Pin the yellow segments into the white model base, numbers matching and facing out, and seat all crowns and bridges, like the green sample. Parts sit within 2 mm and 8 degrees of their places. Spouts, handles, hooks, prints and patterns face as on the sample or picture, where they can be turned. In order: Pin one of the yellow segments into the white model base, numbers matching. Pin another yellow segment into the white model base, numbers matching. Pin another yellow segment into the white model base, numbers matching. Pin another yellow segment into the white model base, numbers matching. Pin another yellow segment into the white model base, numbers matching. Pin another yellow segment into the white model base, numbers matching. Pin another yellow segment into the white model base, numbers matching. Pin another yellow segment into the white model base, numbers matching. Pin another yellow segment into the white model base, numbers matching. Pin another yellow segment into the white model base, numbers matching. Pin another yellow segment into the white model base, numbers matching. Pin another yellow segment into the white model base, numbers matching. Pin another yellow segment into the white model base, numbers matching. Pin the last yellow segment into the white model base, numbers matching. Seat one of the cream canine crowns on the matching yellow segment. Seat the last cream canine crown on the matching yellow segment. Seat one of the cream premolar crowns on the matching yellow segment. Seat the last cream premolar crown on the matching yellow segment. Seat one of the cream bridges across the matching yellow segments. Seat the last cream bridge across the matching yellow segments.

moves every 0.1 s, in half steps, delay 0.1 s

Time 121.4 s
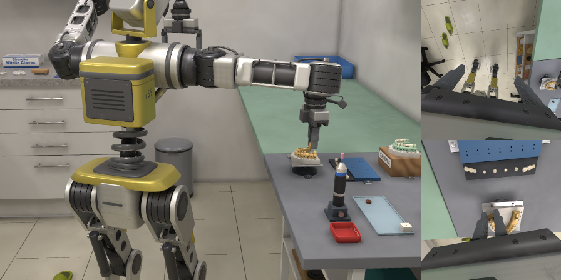C519 R580634633500600500519500402014e570564563 L473571690500600500595500470110e402523685

hold
hold
R500510500
R500516500
R500516500
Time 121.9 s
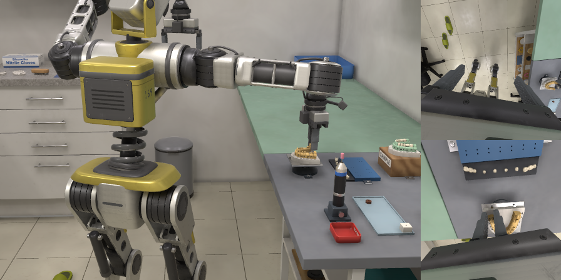C519 R580635633500600500519500402014e570563563 L473571690500600500595500470110e402523685

R500516500
R500514500
hold
R500506500
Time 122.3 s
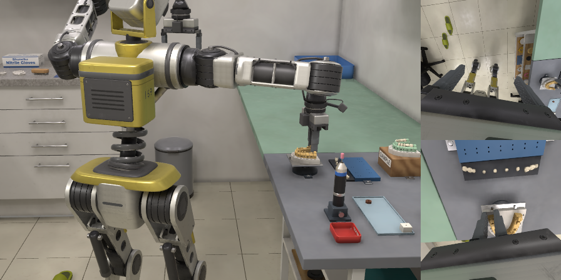C519 R580637633500600500519500402014e570563564 L473571690500600500595500470110e402522685

R500500500
hold
hold
R500500500500500500510
R500500500500500500505
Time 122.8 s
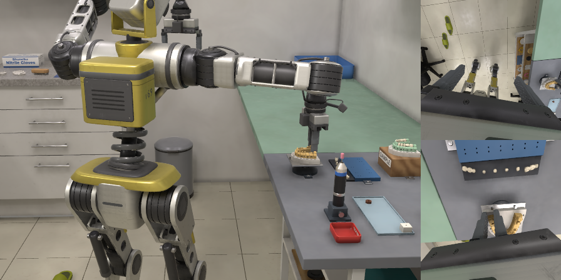C519 R580637633500600500519500402014e570563564 L473571690500600500595500470110e402523685

hold
hold
R498496499
R500478500
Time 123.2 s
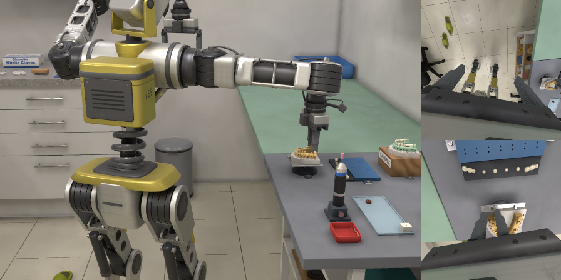C519 R580637633500600500519500402019e570563564 L473571690500600500595500470110e402522685

R504460501501496498494
R520464501502474492500
R540478505506450487500
R554492506508436486500
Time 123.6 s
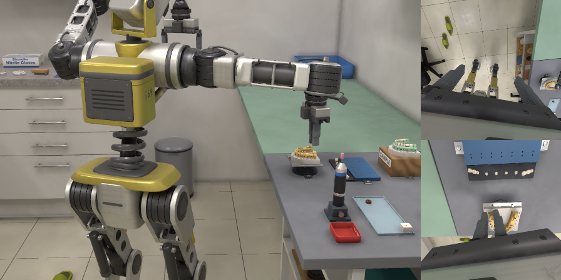C519 R582630633502600501527500404013e569563562 L473571690500600500595500470110e402522685

R560500508509428484500e492508490
R560512510513426483500
R557522511516424486503
R545536508518424488500
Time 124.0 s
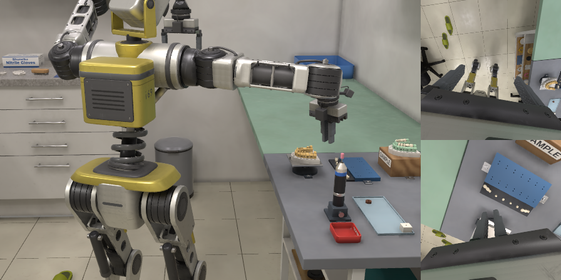C519 R594630635511599512572501430013e568564560 L473571690500600500595500470110e402523685

R535542509518426488495
R521542508517436492500
R509538505514448495500
R502532501509470498500
